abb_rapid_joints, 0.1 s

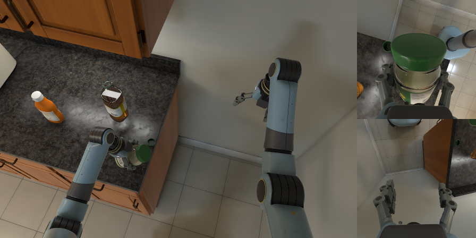R joints 62 -12 50 5 -110 -164, 634 -82 1237, 0 17 -98, 8 98 17, 95. L joints 7 22 89 42 -90 -75, 435 309 987, 11 -33 -94, -97 -25 -2, 81. Torso joints 704. Camera 122 27 2039, 45 13 -88, 28 -96 0
T_ROB_R: MoveAbsJ [61.7,-11.9,49.5,4.6,-109.8,-163.6], vmax, fine, tool0;
T_ROB_R: g_MoveTo 95.0;
T_ROB_L: MoveAbsJ [7.4,22.2,88.8,41.7,-89.7,-75.1], vmax, fine, tool0;
T_ROB_L: g_MoveTo 81.4;
Set_torso [704.0];

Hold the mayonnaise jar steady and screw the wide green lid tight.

T_ROB_R: MoveAbsJ [61.6,-11.9,49.7,4.5,-109.9,-163.6], vmax, fine, tool0;
T_ROB_L: MoveAbsJ [6.7,26.6,86.4,55.6,-85.5,-77.4], vmax, fine, tool0;
T_ROB_L: g_MoveTo 61.6;
